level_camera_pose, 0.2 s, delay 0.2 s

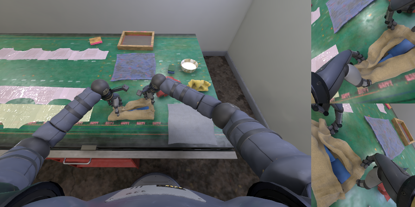R -36 634 470, 10 98 -14, -56 17 81, 46, tips 15 16 125, 23 77 125, 6 77 125, -10 40 66, -21 39 59. L -214 624 395, 10 93 -36, 11 -37 -92, 70, tips 15 -4 125, 24 -89 125, 6 -89 125, -10 -40 66, -21 -39 59. Base. Head 0 55. Camera 1504, 0 82 57, 100 0 0
R491659368510598486444517581046t500500500i500500500m500500500r500500500l500500500 L447656349510593464511463408070t500500500i500500500m500500500r500500500l500500500 B500500500 E500500

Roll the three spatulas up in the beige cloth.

R492659368510598485444518581047i500502500m500501500 L446656350510593464511463408071m500499500l500500499
